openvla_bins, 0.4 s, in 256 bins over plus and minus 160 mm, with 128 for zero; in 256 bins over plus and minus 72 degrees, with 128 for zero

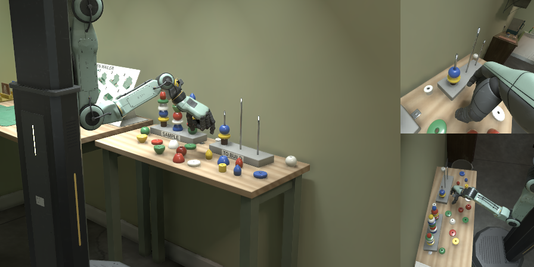R 8 -19 2270, 16 80 58, 89 14 -44, 48, tips 20 10 149, 19 101 150, 8 52 89, -14 49 79. Camera 738, 0 -96 -28

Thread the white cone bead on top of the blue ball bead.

67 134 159 120 140 136 104 128 129 128 128 128 128 128 128 128 128 127 129
